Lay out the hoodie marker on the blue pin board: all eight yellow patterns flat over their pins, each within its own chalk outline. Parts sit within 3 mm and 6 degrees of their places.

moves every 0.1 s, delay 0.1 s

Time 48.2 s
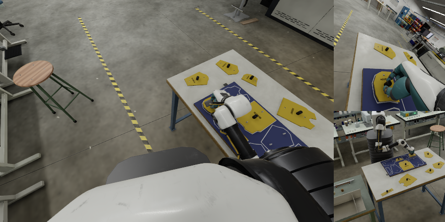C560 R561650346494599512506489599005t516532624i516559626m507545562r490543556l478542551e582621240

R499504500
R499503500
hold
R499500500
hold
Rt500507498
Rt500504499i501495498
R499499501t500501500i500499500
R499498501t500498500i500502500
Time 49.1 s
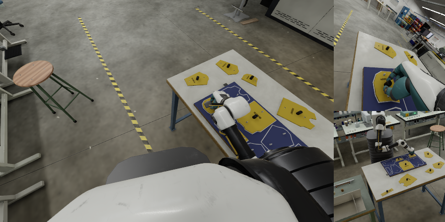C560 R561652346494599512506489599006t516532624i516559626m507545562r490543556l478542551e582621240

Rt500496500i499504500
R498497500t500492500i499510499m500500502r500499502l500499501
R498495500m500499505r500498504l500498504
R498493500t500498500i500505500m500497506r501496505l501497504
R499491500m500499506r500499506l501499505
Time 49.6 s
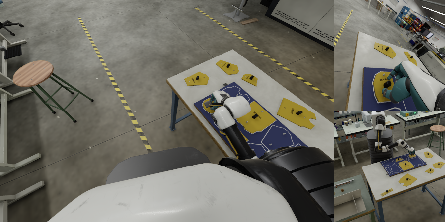C560 R561650346494599512506489599017t516524624i515569625m507543567r490541559l478540554e582621240

R498488507499503499500i500499500m500500503r500500504
R495482521498508499500t499500500m500500502r500501503l500500503
R491482535498513499500m499500502r500500502
R488490546498517498500r500500502l500500502
R486497552498519498500m500500502
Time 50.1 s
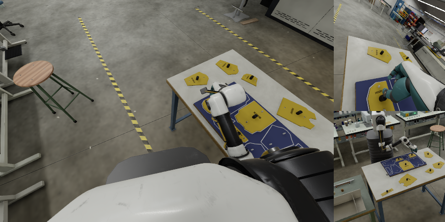C560 R558644359497599510523491597016t515525624i515569625m506543571r490541564l478539558e563628258

R486499553497520498500m500500502r500500502
R487499553497521499500m500500502r500499501
R487499553498521499500
R488499552498520499500m500501502
R488499548498519499500
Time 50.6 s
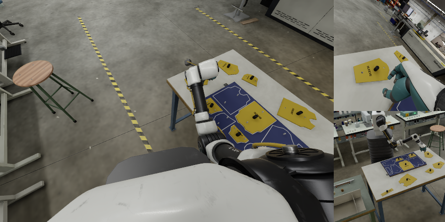C560 R552644387501600504557496582016t515525624i515569625m506543573r490540566l478539559e539621288

R490501540499516499500m500501501
R494506525500510499500
R498509511500505499500
R500507503
R500502500
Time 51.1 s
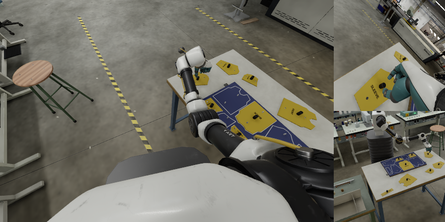C560 R549647400503600502570497572016t515525624i515569625m506544574r490540566l478539559e533611301

hold
hold
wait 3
R500498498
hold
hold
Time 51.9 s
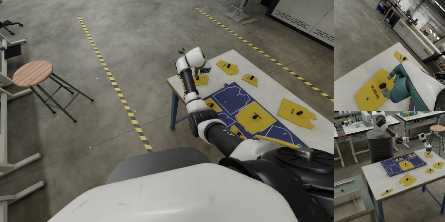C560 R550647399503600502570496572016t515525624i515569625m506544574r490540566l478539559e533612301

R499498498
hold
R499499499
R499502499
R500506499i500499500
R500510499501500500500t501505499i501495499m500500499r500500499
R500511499t500504500i500495500m499500500r500501500
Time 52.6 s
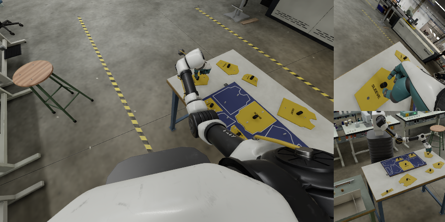C560 R550651399503600502570496572015t515526624i515568625m506544574r490540566l478539559e533612300

R499509498m500500501
R499504499t500502501i500497501m500500501r500500501
Rt500503500i500496500
R499499499t500503500i501495500
Rt500504500i501494500
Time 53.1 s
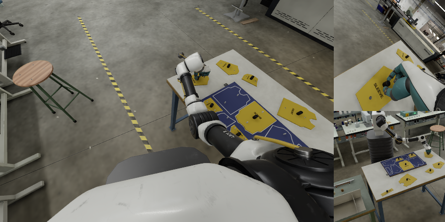C560 R550654399503600503570496572006t515531624i516561626m506543575r490540566l478539559e533613300

Ri501495500
Rt500501500i500497499r500500499
R499497499t500506498i500493497m500500498r500500498l501500499
R499495499t501510497i501490496m500500497r500500497l501500497
R499490499t501512496i502490496m500500497r500500497
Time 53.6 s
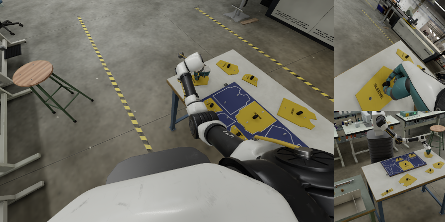C560 R550653399503600503570496572004t515532624i516558625m506544573r490540565l479540558e533613300

R499484499t501512496i502489496m500500497r500500497
R500478499m500500497r500500497l501500498
R500476499t501511497m500500497r500500497l501501498
R500477499m500500497r500500497l500500498
R499481498m500500497r500500497l500500498
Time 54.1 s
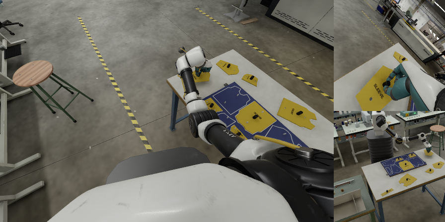C560 R550644399503600503570496572004t515532624i516558625m506544569r490540560l479540554e533612301

R499486498
Ri501489497m500500497r500501498l500501498
hold
hold
Ri502489496m500501498r499501499l500501499
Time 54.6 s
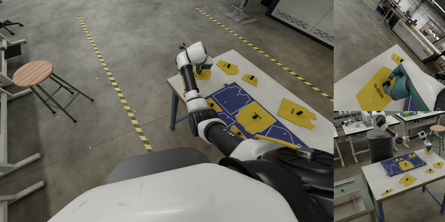C560 R550641399503600503570496572004t515532624i516558626m506544565r491541558l479541552e533611301

B500499498
B498495490
R500498499t502512497m500500499r500501499 B494489477
B491482462
B487475449
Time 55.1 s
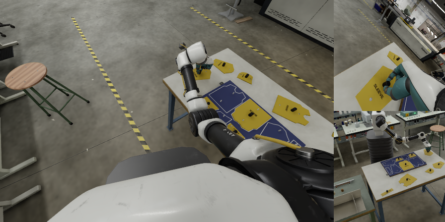C561 R551640399503600503570496572004t515532624i516558625m507545563r490542556l478542551e535611301

B485470440
R502499499500500501500 B483467433
R499498499 B481465427
B481465426
B482467429
